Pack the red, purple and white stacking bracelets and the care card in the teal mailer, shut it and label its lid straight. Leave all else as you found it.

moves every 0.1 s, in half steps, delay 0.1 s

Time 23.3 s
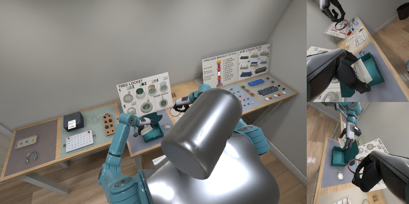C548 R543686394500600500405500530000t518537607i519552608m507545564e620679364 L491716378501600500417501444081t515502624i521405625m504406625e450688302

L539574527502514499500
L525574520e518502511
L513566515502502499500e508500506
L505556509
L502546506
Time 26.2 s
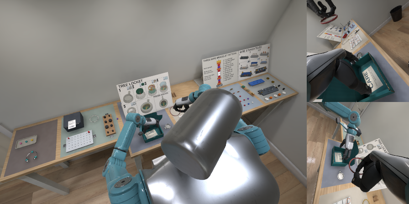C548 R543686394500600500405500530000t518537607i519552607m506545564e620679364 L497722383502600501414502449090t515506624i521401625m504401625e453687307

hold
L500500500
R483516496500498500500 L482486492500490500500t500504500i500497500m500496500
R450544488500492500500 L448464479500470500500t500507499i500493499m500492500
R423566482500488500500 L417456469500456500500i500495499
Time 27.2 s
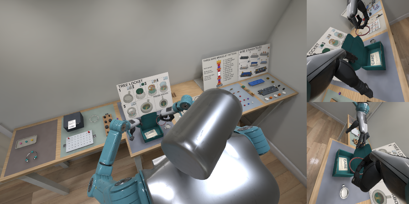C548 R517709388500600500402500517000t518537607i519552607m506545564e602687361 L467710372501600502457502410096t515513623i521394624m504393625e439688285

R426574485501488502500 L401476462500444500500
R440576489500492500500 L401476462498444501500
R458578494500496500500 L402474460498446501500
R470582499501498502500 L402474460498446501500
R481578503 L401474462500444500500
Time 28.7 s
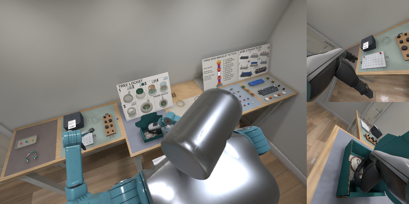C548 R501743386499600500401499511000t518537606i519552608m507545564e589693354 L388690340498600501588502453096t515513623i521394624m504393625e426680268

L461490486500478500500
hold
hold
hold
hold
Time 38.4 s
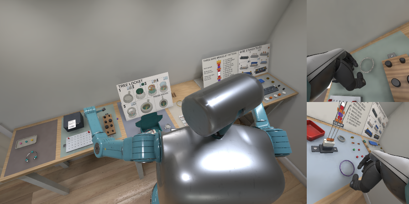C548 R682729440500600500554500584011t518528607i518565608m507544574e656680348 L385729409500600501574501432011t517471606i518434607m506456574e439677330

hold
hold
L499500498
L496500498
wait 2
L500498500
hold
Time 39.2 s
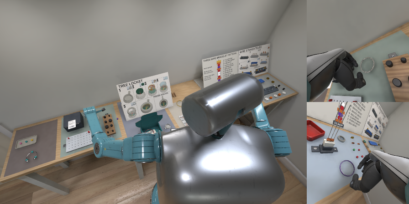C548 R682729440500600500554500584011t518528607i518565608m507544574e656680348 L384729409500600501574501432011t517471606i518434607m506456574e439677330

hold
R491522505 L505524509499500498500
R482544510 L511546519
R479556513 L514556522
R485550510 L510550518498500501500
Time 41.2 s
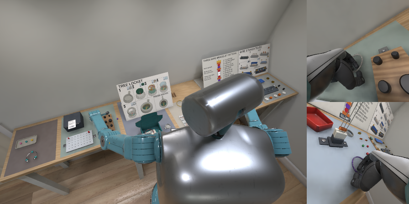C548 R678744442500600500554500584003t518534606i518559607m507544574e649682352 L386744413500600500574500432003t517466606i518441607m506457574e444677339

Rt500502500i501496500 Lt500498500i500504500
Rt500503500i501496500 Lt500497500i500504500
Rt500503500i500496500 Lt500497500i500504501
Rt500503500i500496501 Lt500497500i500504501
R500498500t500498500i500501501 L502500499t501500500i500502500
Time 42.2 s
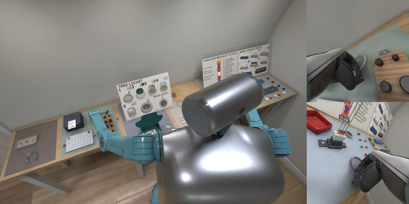C548 R679741442500600500554500584000t517537606i519553607m507544571e651682351 L387739413500600499574499432000t518463606i519447607m506457571e443677337

R498450501m500500497 L503430497500502500500m500500497
R497442500500498500500m500500497 L512424495500506500500t501497499m500500497
R495442497500496500500m500500497 L524426485500514500500m500500497
R483444493500490500500 L542426475499526498500m500500497
R466450485500482500500m500500497 L558426463499538498500
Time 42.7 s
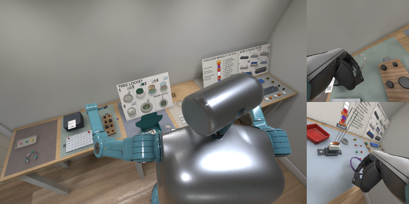C548 R677726441500600500551500586000t517537606i519553607m507544566e654681348 L391720410500600500567500425000t517463606i519447607m506456566e438677326

R447456475500474500500 L567426458499544498500
R433462468498466501500 L571426457500544497500m500499499
R426464466498462501500 L571426457500544497500
R423464466498460501500e522496468 L572428458499546498500
R422466465498460501500 L575432461499546498500
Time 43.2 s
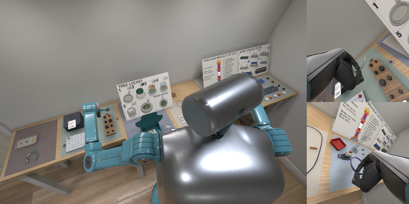C548 R660716434500600500523500597000t517537606i519553607m507544564e659682339 L410701399499600500533500405000t517463606i519447607m506456565e433674309

R422466465498460501500 L580440467499544498500
R423466466498460501500 L587450475500544497500
R423464466498460501500 L592460484500542497500
R422464465498460501500 L597472490497540497500
R422466465498460501500 L602480496499540498500
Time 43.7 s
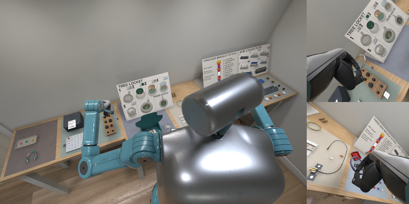C548 R639706424501600500488500599000t517537606i519553607m507544564e663681335 L433688393499600500495499400000t517463606i519447607m506456565e431672305

R423466466498460501500 L609486501500540497500
R422464467500462503500 L612490504500538497500
R422464467500462503500 L612490507500538497500
R423464466500460500500 L612490507500538497500
R423464466500460500500 L613490505500540497500
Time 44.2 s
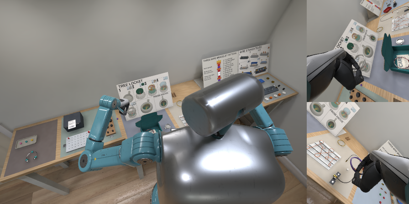C548 R619697415501600500454500589000t517537606i519553607m507544564e663679338 L462685394500600499461499408000t517463606i519447607m506456565e430670313

R423464466498460501500 L612490504500540497500
R422464465498460501500 L610490505500538497500
R424466468498462501500 L607490505500536497500e532518573
R431470470498466501500 L599492507502534499500e539520572
R445474476500472503500 L581494504502528499500e534516558
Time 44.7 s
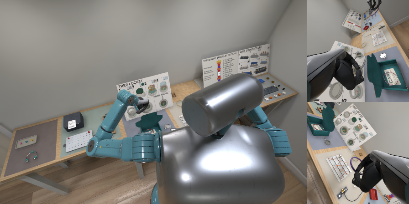C548 R599688406501600500426501568000t517537606i519553607m507544564e659678347 L490683395500600499433499426000t517463606i519447607m506456565e436673330

R466482485500482503500 L552494502500518497500e524508537
R482490492500490500500 L527496501500510497500
hold
R497500500 L503500500
hold
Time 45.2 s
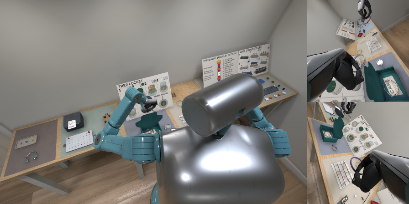C548 R594686404501600500421500561000t517537606i519553607m507544564e657678350 L497682395500600499426500432000t517463606i519447607m506456565e439674336

hold
B499500501
B497503509
B492508523
B486514540
B481518554
B478520562
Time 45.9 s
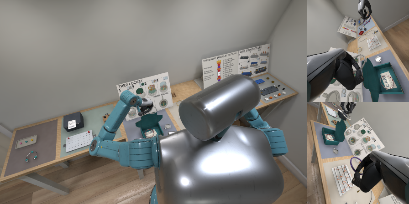C548 R581686403500600500415500553000t517537606i519553607m507544564e645678355 L485682385500600499433500426000t517463606i519447607m506456565e430674317

B477521565
B478520562
B481517553
B486513540
L503500503498500501500 B492508524
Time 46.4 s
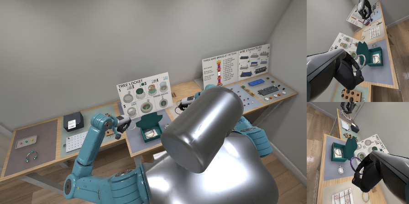C548 R547686393501600500406501533000t517537606i519553607m507544564e622678362 L457682354501600500451500413000t517463606i519447607m506456565e420674278

hold
hold
hold
hold
hold
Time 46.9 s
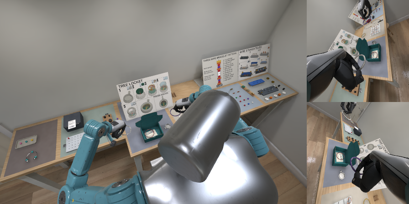C548 R544686392500600500405500531000t517537606i519553607m507544564e620678362 L455682351500600499453500412000t517463606i519447607m506456565e420674276

hold
hold
L527526522500504500500
L552552542500510500500
L566564552500512500500
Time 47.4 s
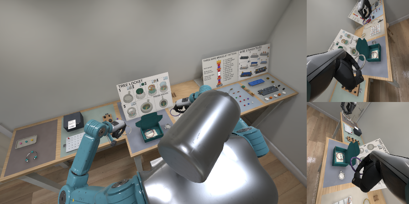C548 R544686392500600500405500531000t517537606i519553607m507544564e620678362 L458686354500600499451499413000t517463606i519447607m506456565e423677280

L564564550501512502500
L564564550503512500500
L564564550502512499500
L566566552500510500500
L566566552501510502500
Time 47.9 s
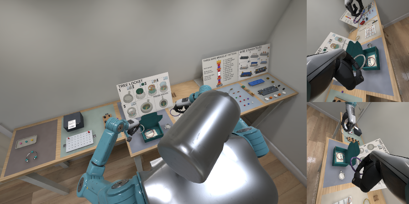C548 R544686392501600500405500531000t517537606i519553607m507544564e620678362 L475703367500600499442499419000t517463606i519447607m506456565e435684291

L564564550503512500500
L562564547503512500500i501504498
Rt502503499 L552568542502508499500
L541570536502506499500
L528574526
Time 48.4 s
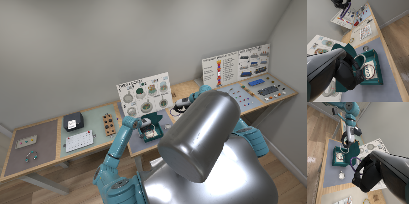C548 R544686392500600500405500531000t518537606i519553607m507544564e620678362 L491720380500600499435499424000t517463606i519447607m506456565e447688300

L517574517
L509568511
L505558509
L502546506
L501534502
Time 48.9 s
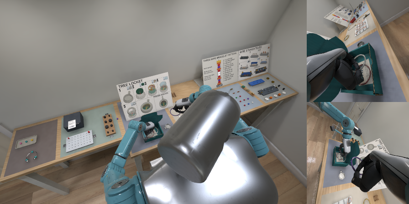C548 R544686392500600500405500531000t519537606i519553607m507544564e620678362 L494738384500600500434500425000t517463606i519447607m506456565e453691300

L499520498
hold
hold
hold
hold
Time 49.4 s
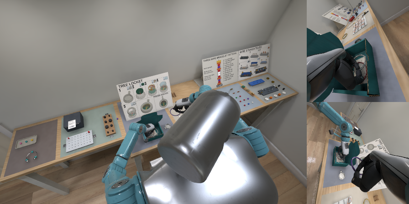C548 R544686392500600500405500531000t519537606i519553607m507544564e620678362 L494741383500600500434500425000t517463606i519447607m506456565e453691300

hold
L501500502
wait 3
Lt500498500i500502499
Lt500499500i500501500
Lt500501500i500499500
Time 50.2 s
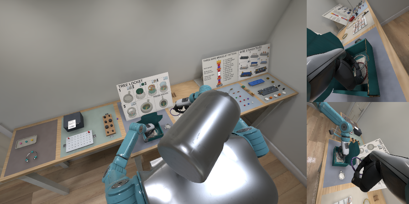C548 R544686392500600500405500531000t519537606i519553607m507544564e620678362 L494741384500600500434500425000t517463606i519447608m506456565e453691300

Lt500502500i500498500
Lt500503500i500497500
Rt500503499 Lt500503500i500497500
Lt500506500i499492500m500501504
Lt501504500i499492500m500500506
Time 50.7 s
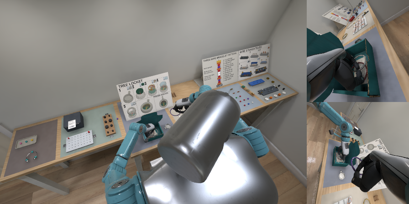C548 R544686392500600500405500531000t518537606i519553607m507544564e620678362 L494741384500600500434500425002t517467606i519444608m506456565e453691300

Lm500500506
Li499498500m500500505
Lm500501504
hold
Lm500500501
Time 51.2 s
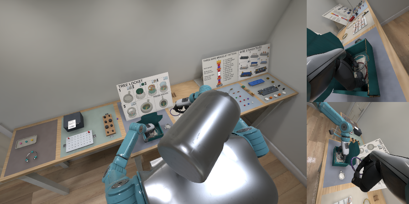C548 R544686392500600500405500531000t518537606i519553607m507544564e620678362 L494741384500600500434500425008t518470606i518437608m506457574e453691300

hold
hold
L500480500
L500458500
L498430501
L500416500
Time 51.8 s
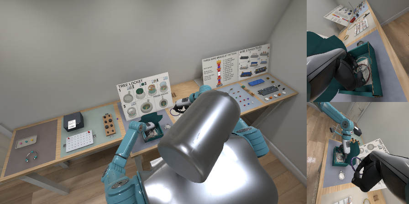C548 R544686392500600500405500531000t518537606i519553607m507544564e620678362 L494733384500600500434500425008t518470606i518437608m507457574e451690300

L500440500
L500478500
L500498500
hold
hold
R469528492500496500500 L485464489500502500500t499506501i499494500
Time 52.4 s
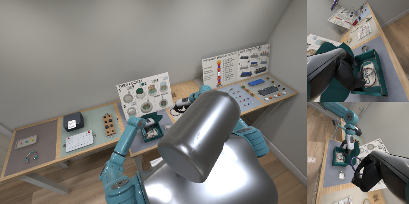C548 R544686392500600500405500531000t518537606i519553607m507544564e620678362 L494725384500600500434500425008t518470606i518437608m507457574e450688302

R437556486500492500500 L469432477500504500500t499511500i499489500
R423568482500490500500 L450428461500506500500t498513502i498485502
R423568482500488500500 L440442452500508500500t497514509i498483510e451486468
R425568480501488502500 L433450447500510500500t498515515i499486517
R425568480501490502500 L432452445497510500500t500517514i500484513
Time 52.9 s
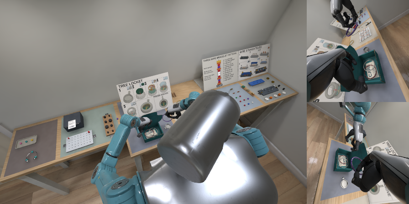C548 R527700388501600500403501523000t518537606i519553607m507544564e608685360 L484711375500600501431501428035t515486613i515417616m506457574e438685295

R426568482501490502500 L430452447497510500500t500518508i500487506
R427568483500490500500 L430450447499510498500t501517502i500485500
R433570487500492500500 L432450445500508500500
R443570489501494502500 L437454449498508501500t500506499
R458572494501496502500 L460472469
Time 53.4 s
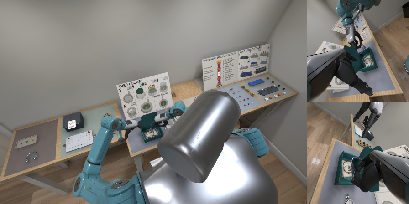C548 R509719384501600500401501515000t518537606i519553607m507544564e595690356 L466698361500600501425500434070t516511624i515395624m506457574e425677284

R472572501 L485490489
R481566503
R490556501
R496544501
R498534501
